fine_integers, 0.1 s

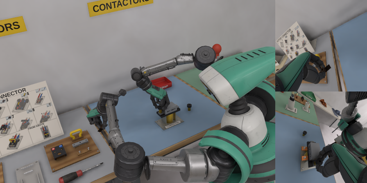R 522 -93 119, 1 0 -100, -89 -46 -1, 18, tips 16 30 124, 24 63 125, 7 62 125, -10 42 57, -21 41 52. L 675 180 122, 0 -1 -100, -100 7 0, 8, tips 15 -35 124, 23 -58 125, 6 -56 125, -10 -43 56, -22 -42 51. Base. Camera -111 856 896, 54 -67 -51, -81 -58 -9
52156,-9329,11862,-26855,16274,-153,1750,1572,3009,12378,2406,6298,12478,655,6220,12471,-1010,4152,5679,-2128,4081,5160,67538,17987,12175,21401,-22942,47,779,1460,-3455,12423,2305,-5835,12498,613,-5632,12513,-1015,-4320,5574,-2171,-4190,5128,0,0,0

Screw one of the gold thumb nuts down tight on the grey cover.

51976,-9374,11809,-21594,22729,-97,279,1675,5325,11574,2217,5377,12184,556,5328,12072,-1008,4247,5582,-2127,4175,5065,67433,17980,12226,21404,-22945,51,0,1550,-4517,12108,2186,-5097,12229,582,-5101,12257,-1030,-4353,5546,-2126,-4187,5132,1,-1,1
